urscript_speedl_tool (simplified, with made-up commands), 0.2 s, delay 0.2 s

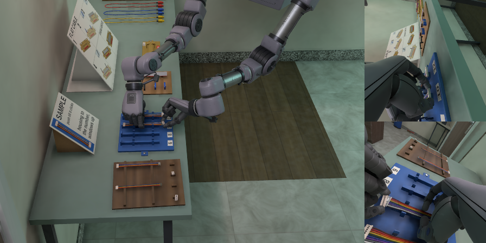R -143 1128 1389, 14 99 2, -12 3 -99, 3, tips 16 32 109, 22 57 110, 5 45 64, -12 42 58, -28 39 52. L -59 1118 1397, -72 66 -20, 39 16 -90, 7, tips 15 -31 123, 22 -62 125, 5 -45 63, -12 -43 55, -28 -40 51. Base. Camera 1146, 0 62 78, 100 -1 0

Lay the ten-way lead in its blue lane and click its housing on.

right: speedl(in_tool([0.000, 0.000, 0.000, 0.00, 0.00, 0.00]), a=5)
right: rq_move(255)
right: set_thumb([0.000, 0.000, 0.000])
right: set_index([0.000, 0.000, 0.000])
right: set_middle([0.000, 0.000, 0.000])
right: set_ring([0.000, 0.000, 0.000])
right: set_little([0.000, 0.000, 0.000])
left: speedl(in_tool([-0.007, 0.002, 0.006, 0.24, 0.05, 0.22]), a=5)
left: rq_move(255)
left: set_thumb([0.000, 0.000, 0.000])
left: set_index([0.000, 0.000, 0.000])
left: set_middle([0.000, 0.000, 0.000])
left: set_ring([0.000, 0.000, 0.000])
left: set_little([0.000, 0.000, 0.000])
set_base([0.000, 0.000, 0.00])
